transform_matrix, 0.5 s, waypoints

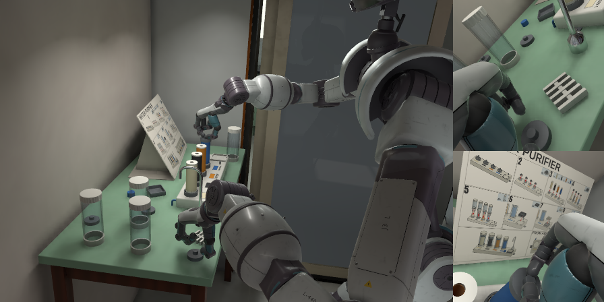R 635 -435 166, 4 -2 -100, 86 -50 5, 3, tips 24 40 133, 27 70 135, 9 56 78. L 531 137 26, 4 -2 -100, -86 50 -4, 29, tips 24 -24 133, 25 -92 135, 9 -54 93. Base. Camera 315 1028 663, 15 -93 -34, -98 -18 6
right matrix: 0.505 0.862 0.040 0.635 0.863 -0.504 -0.021 -0.435 0.002 0.046 -0.999 0.166; gripper: 0.003; thumb: 0.024 0.040 0.133; index: 0.027 0.070 0.135; middle: 0.009 0.056 0.078
left matrix: -0.502 -0.864 0.037 0.531 -0.865 0.502 -0.019 0.137 -0.002 -0.041 -0.999 0.026; gripper: 0.029; thumb: 0.024 -0.024 0.133; index: 0.025 -0.092 0.135; middle: 0.009 -0.054 0.093
base: 0.000 0.000 0.000

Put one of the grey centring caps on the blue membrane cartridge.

right matrix: 0.497 0.867 0.039 0.636 0.868 -0.497 -0.021 -0.433 0.001 0.044 -0.999 0.177; gripper: 0.010; thumb: 0.024 0.033 0.133; index: 0.026 0.078 0.134; middle: 0.009 0.056 0.079
left matrix: -0.502 -0.864 0.036 0.531 -0.865 0.502 -0.019 0.137 -0.002 -0.041 -0.999 0.026; index: 0.025 -0.092 0.134
